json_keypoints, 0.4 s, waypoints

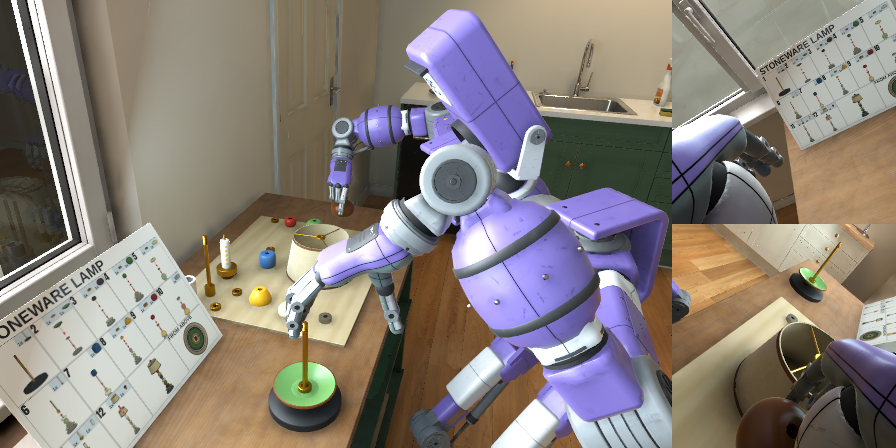R 198 -556 143, 0 -1 -100, 49 87 0, 43, tips 15 7 124, 15 86 125, 6 44 63, -10 43 56. L 493 229 362, 0 0 -100, -91 42 0, 96, tips 15 12 123, 21 -106 124, 4 -106 125, -13 -107 122. Base. Camera 675 669 722, -31 -84 -44, -94 34 3
{"right": {"points": [197.9, -555.1, 262.7, 182.9, -583.2, 142.9, 213.4, -528.5, 142.6], "thumb": [14.8, 7.4, 124.4], "index": [15.1, 85.8, 125.5], "middle": [6.3, 44.3, 62.7], "ring": [-10.2, 42.8, 56.0]}, "left": {"points": [492.8, 229.4, 481.9, 440.2, 253.7, 361.9, 545.5, 205.1, 362.0], "thumb": [15.1, 12.0, 123.1], "index": [21.1, -105.7, 124.2], "middle": [4.0, -106.2, 125.3], "ring": [-12.5, -106.9, 121.5]}, "base": [0.0, 0.0, 0.000]}

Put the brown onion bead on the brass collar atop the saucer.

{"right": {"points": [238.6, -487.7, 313.4, 227.2, -508.5, 193.4, 250.0, -466.7, 193.5], "thumb": [15.9, 23.1, 123.4], "index": [16.1, 71.3, 124.7], "middle": [6.3, 44.8, 62.4]}, "left": {"points": [492.8, 229.8, 481.6, 440.2, 254.0, 361.6, 545.5, 205.4, 361.7]}}
